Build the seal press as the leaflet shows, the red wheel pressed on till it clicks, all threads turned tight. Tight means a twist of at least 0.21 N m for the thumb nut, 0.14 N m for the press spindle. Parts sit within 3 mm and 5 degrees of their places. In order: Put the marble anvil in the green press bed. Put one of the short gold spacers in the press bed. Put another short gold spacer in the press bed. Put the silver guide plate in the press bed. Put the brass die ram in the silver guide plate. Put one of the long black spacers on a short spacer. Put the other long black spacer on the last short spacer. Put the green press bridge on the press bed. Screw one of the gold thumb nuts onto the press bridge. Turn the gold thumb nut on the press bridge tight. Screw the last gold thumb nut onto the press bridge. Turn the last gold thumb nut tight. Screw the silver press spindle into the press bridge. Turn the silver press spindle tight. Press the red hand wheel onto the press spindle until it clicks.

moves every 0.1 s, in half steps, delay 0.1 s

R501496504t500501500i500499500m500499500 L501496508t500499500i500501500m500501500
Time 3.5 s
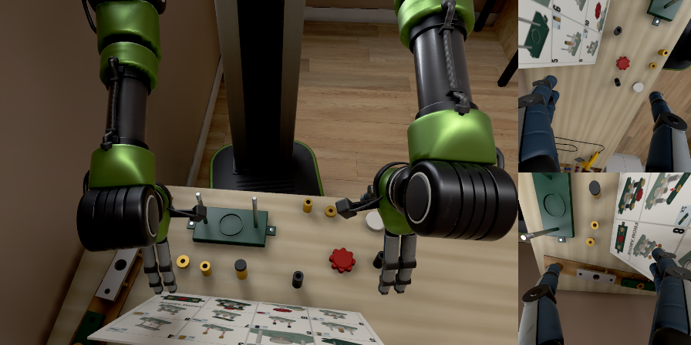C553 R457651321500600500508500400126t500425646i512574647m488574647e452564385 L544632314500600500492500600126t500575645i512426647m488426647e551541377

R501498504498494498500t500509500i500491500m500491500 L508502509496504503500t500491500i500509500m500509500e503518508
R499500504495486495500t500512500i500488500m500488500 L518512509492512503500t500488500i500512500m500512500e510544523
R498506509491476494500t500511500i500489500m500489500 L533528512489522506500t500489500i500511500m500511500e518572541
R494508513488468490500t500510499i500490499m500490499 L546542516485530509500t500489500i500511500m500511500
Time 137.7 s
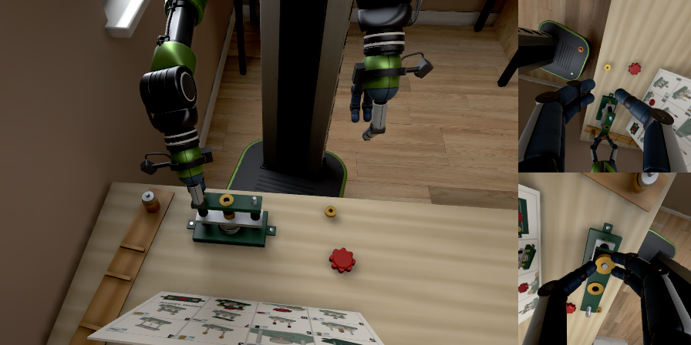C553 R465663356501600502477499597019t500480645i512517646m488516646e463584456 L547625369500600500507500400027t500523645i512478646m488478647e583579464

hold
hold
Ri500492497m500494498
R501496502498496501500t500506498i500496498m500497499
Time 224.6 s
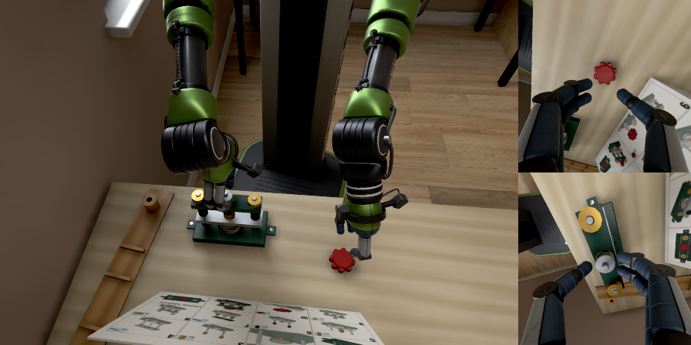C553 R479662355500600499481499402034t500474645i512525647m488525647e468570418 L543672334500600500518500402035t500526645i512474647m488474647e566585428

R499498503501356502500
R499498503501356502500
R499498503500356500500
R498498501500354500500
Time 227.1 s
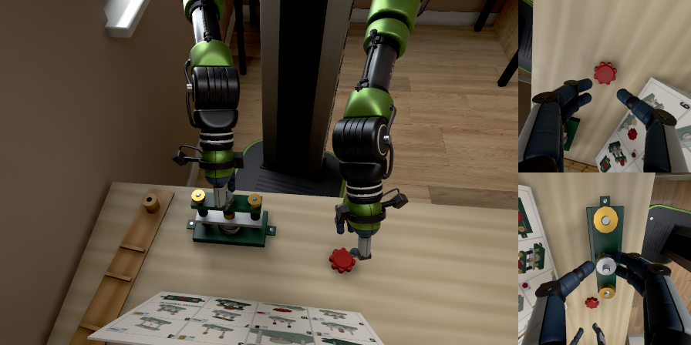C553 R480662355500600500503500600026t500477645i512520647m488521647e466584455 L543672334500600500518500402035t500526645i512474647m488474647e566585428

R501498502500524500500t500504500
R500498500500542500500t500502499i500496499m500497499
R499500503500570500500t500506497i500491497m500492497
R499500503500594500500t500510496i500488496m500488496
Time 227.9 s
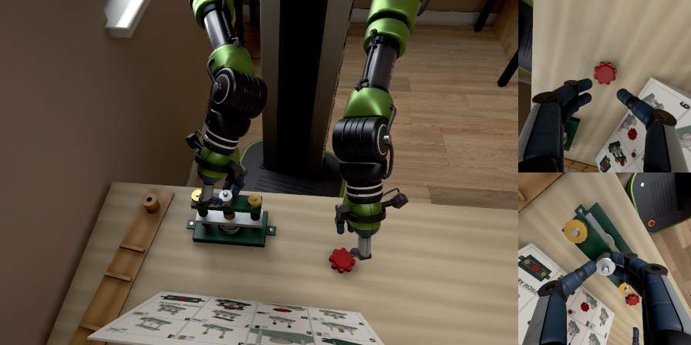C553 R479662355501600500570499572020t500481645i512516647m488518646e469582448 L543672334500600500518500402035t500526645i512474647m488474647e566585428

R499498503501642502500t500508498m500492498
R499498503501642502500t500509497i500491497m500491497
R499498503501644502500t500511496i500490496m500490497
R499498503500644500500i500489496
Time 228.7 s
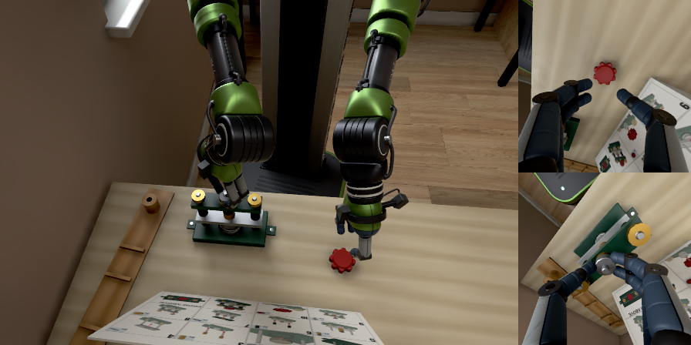C553 R480662355499600499563500422020t500481645i512516647m488518646e475570419 L544672334500600500518500402035t500526645i512474647m488474647e566585428

R499498503501644497500
R499498503501644497500
R499498503501644497500
R499498503501644497500
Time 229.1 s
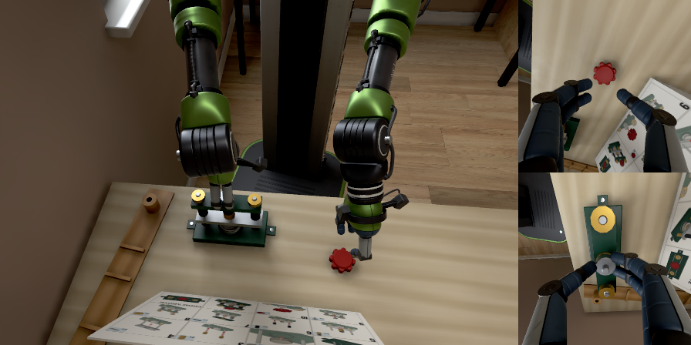C553 R480662355499600500484500401020t500481645i512516647m488518646e469568416 L544672334500600500518500402035t500526645i512474647m488474647e566585428

R499498503499646498500
R499498503498646497500
R498498504498646497500
R499498503498644497500
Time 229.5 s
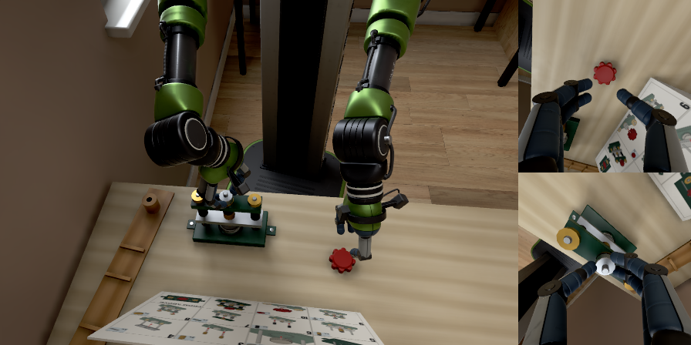C553 R480662355498600501416499446020t500481645i512516647m488518646e464574426 L543672334500600500518500402035t500526645i512474647m488474647e566585428

R499498503498644497500
R499498503497644499500
R499498503497642499500
R499498503497638499500
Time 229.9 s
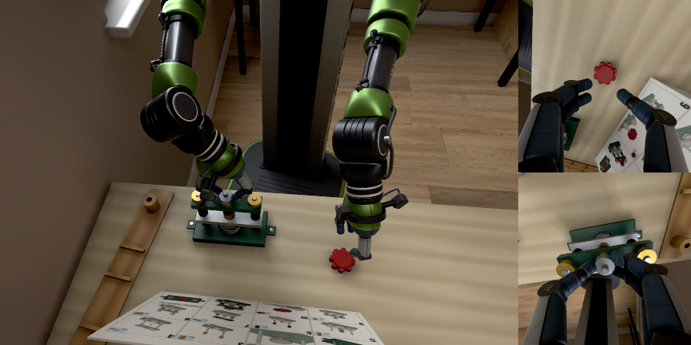C553 R480662355499600502404499527020t500480645i512516646m488517646e463581442 L543672334500600500518500402035t500526645i512474647m488474647e566585428

R499498503494628499500t500512496i500491497
R499498503494616499500
R501498502494590499500
R500498500496554500500
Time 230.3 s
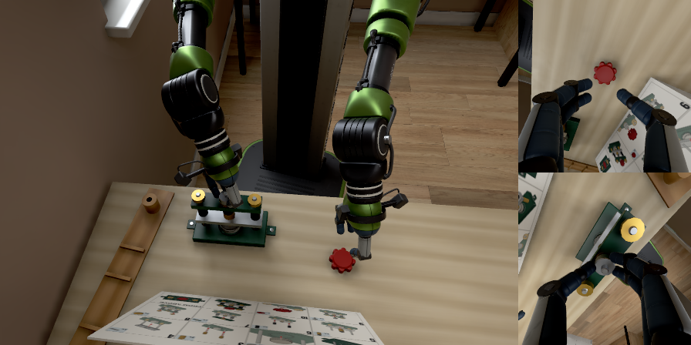C553 R480663355500600502450498587020t500480645i512515646m488517646e465583453 L543672334500600500518500402035t500526645i512474647m488474647e566585428

hold
hold
Rt500509497i500495498m500495498
R501498502499500498500
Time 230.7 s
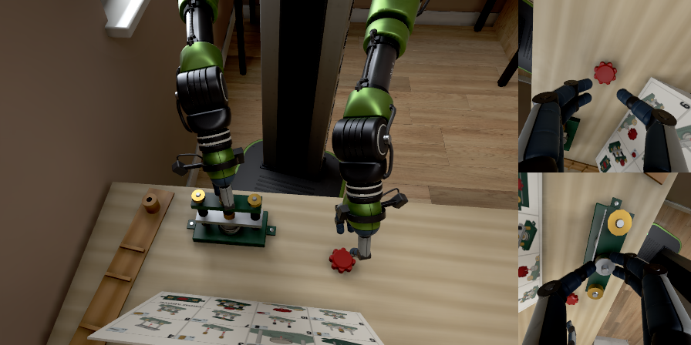C553 R480663355500600500472499596020t500480645i512516646m488517646e465584454 L543672334500600500518500402035t500526645i512474647m488474647e566585428

Ri500494498m500494498
hold
hold
R501498502500498500500t500505499i500496499m500496499
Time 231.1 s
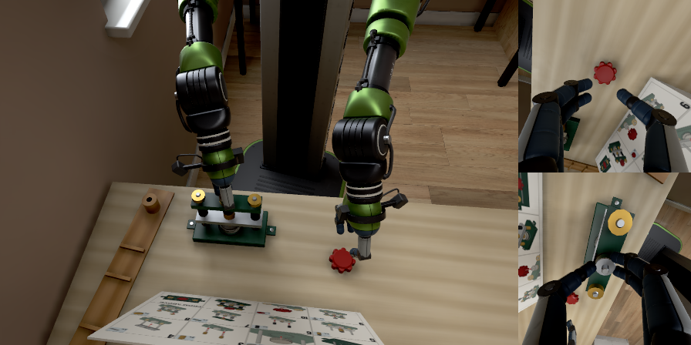C553 R480663355501600500472500596020t500480645i512516647m488518646e465584455 L543672334500600500518500402035t500526645i512474647m488474647e566585428

R501498502500492500500t500501500i500499500m500499500
R501496502500470500500t500499500i500501500m500501500
R501496502500444500500t500497500i500503500m500503500
R501496502500414500500t500496500i500504500m500504500
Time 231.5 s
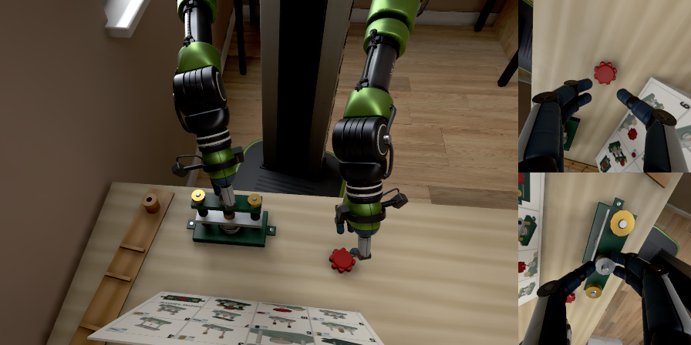C553 R480662355500600501463500593023t500478645i512518647m488519647e465584454 L543672334500600500518500402035t500526645i512474647m488474647e566585428

R501496502500392500500t500496500i500504500m500505500
R501496502499376498500
R501496502499364498500t500499500i500505500m500503500
R501498502499358498500
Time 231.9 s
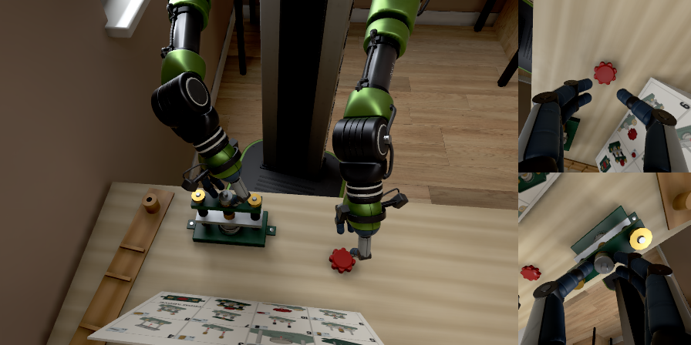C553 R480662355499600501415499553031t500474645i512522647m488524647e464583449 L543672334500600500518500402035t500526645i512474647m488474647e566585428

R501498502499356498500
R501498502499354498500
R499498503502354499500
R499496503503354501500
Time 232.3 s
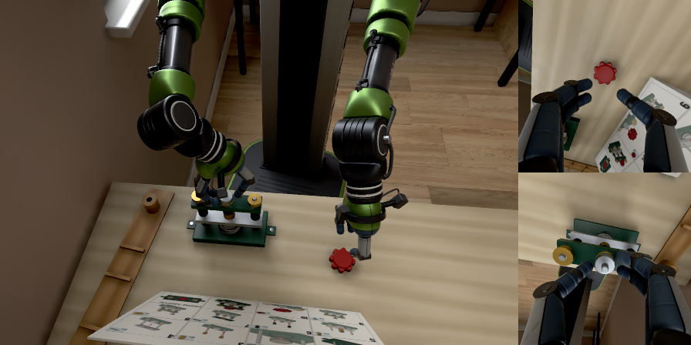C553 R480662355500600499405500470034t500474645i512525647m488525647e463578434 L543672334500600500518500402035t500526645i512474647m488474647e566585428

R499496506503356501500
R499496506501356502500
R499498506501354502500
R498498504501354502500
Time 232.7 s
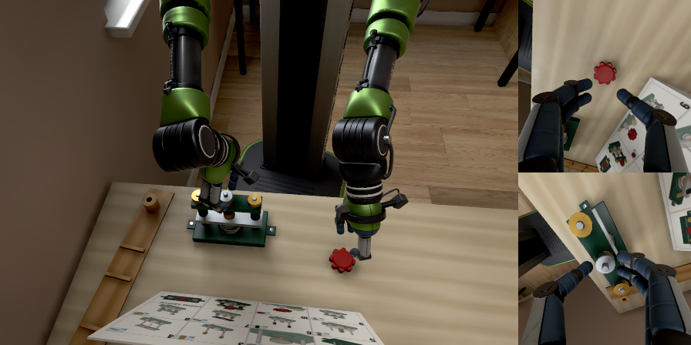C553 R480662355500600500460500408034t500474645i512525647m488525647e466571419 L543672334500600500518500402035t500526645i512474647m488474647e566585428

R498498504501354502500
R499498503501356502500
R499498503501356502500
R498498501501356502500
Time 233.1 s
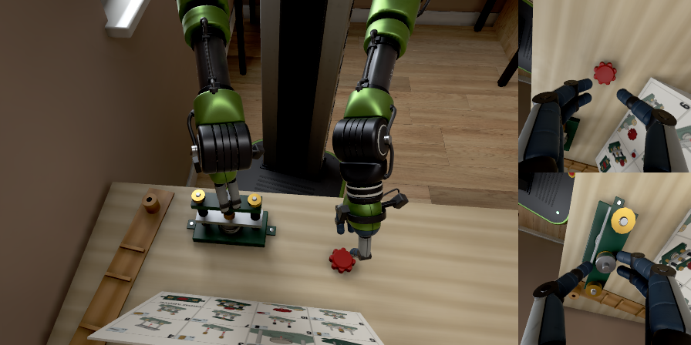C553 R480662355500600499544499410034t500474645i512525647m488525647e473568416 L543672334500600500518500402035t500526645i512474647m488474647e566585428

R497498502500354500500
R498498501500354500500
R497498502498354501500
R498498501498356501500
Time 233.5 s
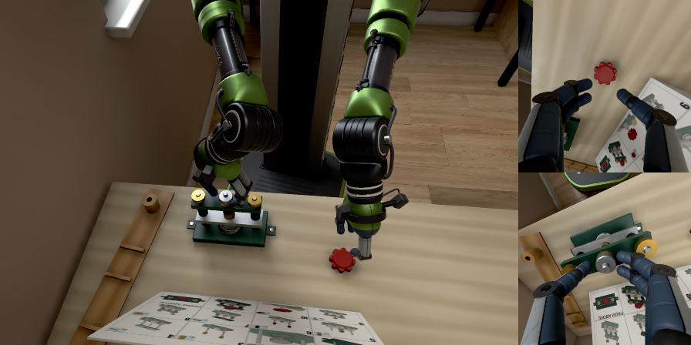C553 R479662355501600500597499475034t500474645i512525647m488525647e475574427 L543672334500600500518500402035t500526645i512474647m488474647e566585428

R498498501498356501500
R501498502498356501500
R501500502498354501500
R501500502497362499500
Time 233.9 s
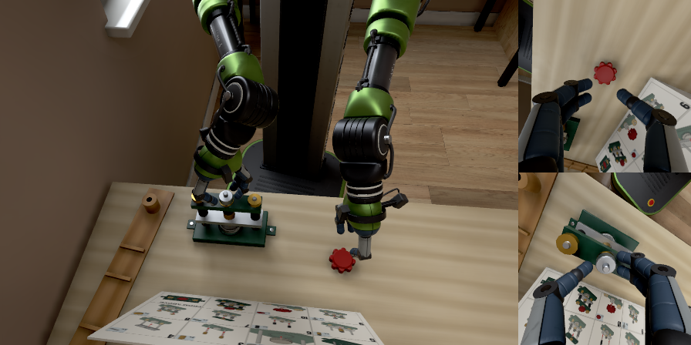C553 R479662355500600501582499557034t500474645i512525647m488525647e471581442 L543672334500600500518500402035t500526645i512474647m488474647e566585428

R501500502497370499500
R500500500497388499500t500499500
R500500500497406499500
R499500498497436499500
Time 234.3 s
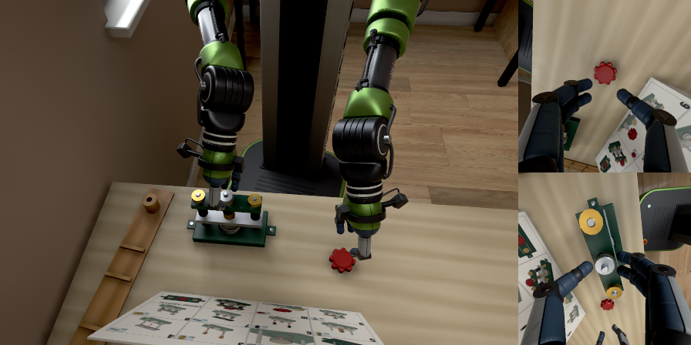C553 R480662355500600501521499598034t500474645i512525647m488525647e467583453 L543672334500600500518500402035t500526645i512474647m488474647e566585428

R498500501497466499500
R498500501
hold
hold
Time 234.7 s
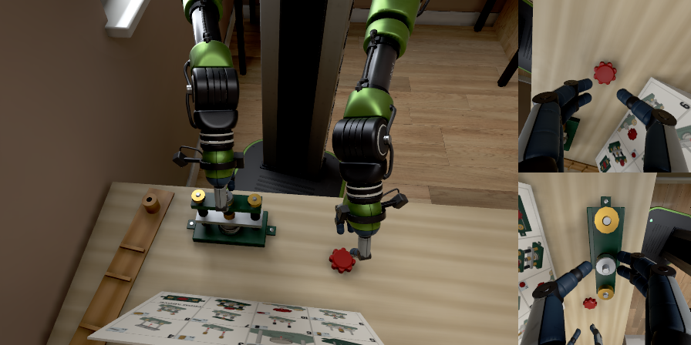C553 R480662355500600500500500600035t500473645i512525647m488525647e466584455 L543672334500600500518500402035t500526645i512474647m488474647e566585428

R501498502500502500500t500501500i500497499m500498500
R501498502502504499500t500504500i500494499m500495500
R501498502502506499500i500494500
R499500503t500504500i500495500m500495500
R499500503500506500500t500504500i500495500m500495500
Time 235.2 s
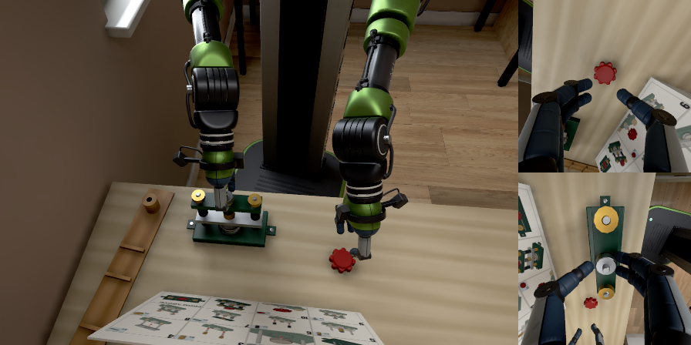C553 R480662354500600500501500600028t500476645i512521646m488521647e466584454 L543672334500600500518500402035t500526645i512474647m488474647e566585428

R499500503498510501500t500504500i500495500m500499500
R499498503498524501500t500504501i500499500
R499498503500542500500t500501500i500498499m500497499
R499500503500570500500t500505498i500495498m500493498
